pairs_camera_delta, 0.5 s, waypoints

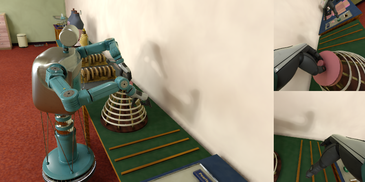R 31 90 1275, 4 72 69, 99 4 -11, 70, tips 15 -12 123, 15 101 125, 6 43 74. L -89 -75 1555, -6 90 43, -86 -27 43, 17, tips 15 -29 124, 21 -62 125, 4 -60 125. Base. Camera 950, 4 -90 -44

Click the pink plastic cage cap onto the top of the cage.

R: position x=+0 y=+0 z=+0 rotation rx=+0.1 ry=-0.1 rz=-0.2 grip=+1 thumb thumb_x=+0 thumb_y=+1 thumb_z=+0 index index_x=+0 index_y=+3 index_z=-1 middle middle_x=+0 middle_y=+1 middle_z=+0 | L: position x=+0 y=-3 z=+0 rotation rx=-0.1 ry=+0.1 rz=-0.2 grip=+7 thumb thumb_x=+0 thumb_y=+3 thumb_z=+0 index index_x=+0 index_y=-3 index_z=+0 middle middle_x=+0 middle_y=-4 middle_z=+0 | base forward=+0 left=+0 turn_left=+0.0
